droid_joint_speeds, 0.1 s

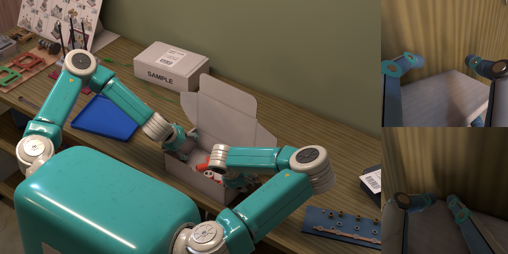R joints 102 46 -98 120 62 -75 -27, 473 -133 28, 50 -8 -86, -54 75 -38, 37, tips 0 -23 122, 13 0 130, 0 28 123, -29 0 123. L joints 105 46 -103 117 53 -68 -32, 516 121 43, 63 1 -78, 59 65 48, 71, tips 0 42 124, 42 0 123, 0 -42 123, -42 0 123. Torso joints 326. Base. Camera -624 -695 1296, 63 43 -64, 56 -83 -1

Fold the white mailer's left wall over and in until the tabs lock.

[0.03, 0.02, 0.02, 0.02, 0.04, -0.02, -0.01, 0.49, 0.000, 0.017, -0.002, 0.038, 0.000, -0.007, 0.000, 0.000, 0.000, 0.000, 0.000, 0.000, 0.29, 0.10, 0.21, -0.20, 1.15, 0.05, -0.74, 0.43, 0.000, 0.000, 0.000, 0.000, 0.000, 0.000, 0.000, 0.000, 0.000, 0.000, 0.000, 0.000, 0.000, 0.000, 0.000, 0.00]
